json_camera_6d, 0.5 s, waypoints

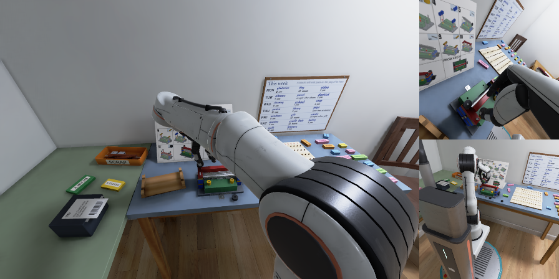R -8 88 664, -1 84 54, 89 -24 38, 20, tips 21 38 177, 22 96 178, 9 62 105, -14 56 92, -31 55 84. Base. Camera 577, 0 -84 -54
{"arm": {"position": [-0.008, 0.088, 0.664], "rotation": [-0.450, -0.488, 0.748, 0.893, -0.237, 0.383], "gripper": 0.020, "thumb": [0.021, 0.038, 0.177], "index": [0.022, 0.096, 0.178], "middle": [0.009, 0.062, 0.105], "ring": [-0.014, 0.056, 0.092], "little": [-0.031, 0.055, 0.084]}, "base": [0.000, 0.000, 0.000]}

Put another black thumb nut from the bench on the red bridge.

{"arm": {"position": [0.086, 0.129, 0.611], "rotation": [-0.234, -0.523, 0.819, 0.972, -0.117, 0.203], "gripper": 0.020, "thumb": [0.021, 0.038, 0.177], "index": [0.021, 0.095, 0.178], "middle": [0.009, 0.062, 0.106], "ring": [-0.014, 0.057, 0.093], "little": [-0.030, 0.056, 0.084]}, "base": [0.000, 0.000, 0.000]}
